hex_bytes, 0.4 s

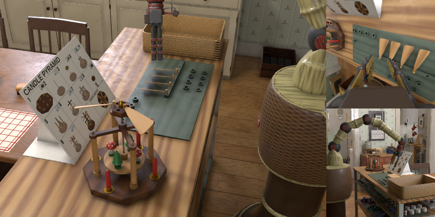R -12 738 1454, 4 91 -42, -1 42 91, 44. Base. Camera 907, 1 57 82, 100 -2 0

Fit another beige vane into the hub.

670D3E7FB80584B8BCAA1800800800
